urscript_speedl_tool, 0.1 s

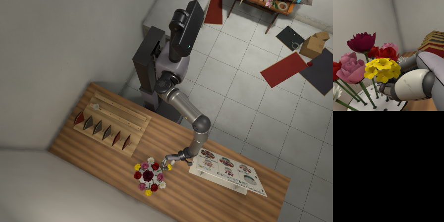R 0 1231 -70, -49 33 -81, -87 -22 44, 0, tips 13 37 104, 18 45 106, 3 43 104, -11 40 102. Base. Camera 1427, 1 97 23, 100 -1 0

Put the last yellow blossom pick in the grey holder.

speedl(in_tool([-0.003, 0.001, 0.004, 0.00, 0.00, 0.00]), a=5)
rq_move(255)
set_thumb([-0.005, -0.013, 0.005])
set_index([-0.001, 0.010, 0.009])
set_middle([0.000, 0.000, 0.000])
set_ring([0.000, 0.000, 0.000])
set_base([0.000, 0.000, 0.00])
